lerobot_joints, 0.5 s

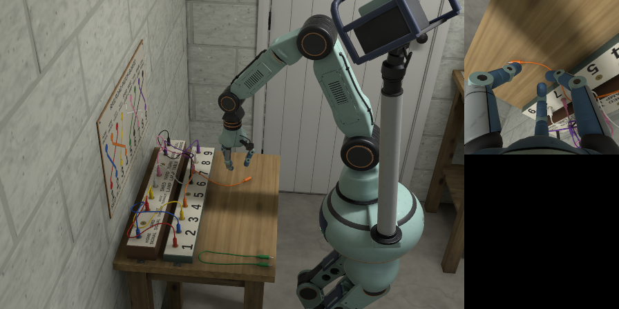R joints 12 14 120 4 41 -29, 377 -81 109, -3 2 -100, 97 24 -2, 34, tips 0 -45 146, 13 8 146, -13 8 146. Torso joints 275. Base. Camera 253 1469 1239, 7 -82 -57, -100 -9 2
{"j1.pos": 12.4, "j2.pos": 13.7, "j3.pos": 119.7, "j4.pos": 4.0, "j5.pos": 40.8, "j6.pos": -29.3, "grip.pos": 24, "thumb_x.pos": 0.0, "thumb_y.pos": -44.8, "thumb_z.pos": 146.4, "index_x.pos": 13.0, "index_y.pos": 8.1, "index_z.pos": 146.4, "middle_x.pos": -12.8, "middle_y.pos": 7.6, "middle_z.pos": 146.3, "t1.pos": 275.0, "forward.pos": 0.0, "left.pos": 0.0, "turn_left.pos": 0.0}

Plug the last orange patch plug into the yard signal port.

{"j1.pos": 19.1, "j2.pos": 13.9, "j3.pos": 127.6, "j4.pos": 6.9, "j5.pos": 31.1, "j6.pos": -68.4, "grip.pos": 24, "thumb_x.pos": 0.0, "thumb_y.pos": -45.0, "thumb_z.pos": 146.4, "index_x.pos": 12.8, "index_y.pos": 7.9, "index_z.pos": 146.1, "middle_x.pos": -13.2, "middle_y.pos": 8.0, "middle_z.pos": 146.4, "t1.pos": 275.0, "forward.pos": 0.1, "left.pos": 0.0, "turn_left.pos": 0.0}
